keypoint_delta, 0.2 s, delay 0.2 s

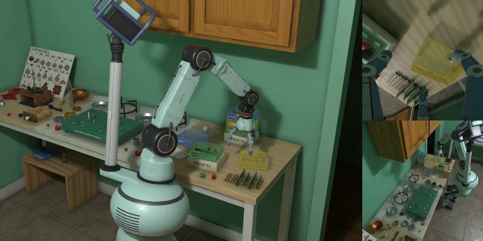R 303 1011 1981, -2 100 0, 97 2 -23, 129, tips 0 -72 147, 63 36 148, -63 36 147. Base. Camera 1116, 0 41 91, 100 0 0

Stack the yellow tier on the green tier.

R540530501494503493518496502t500494499i504503499m496503499 B500500500
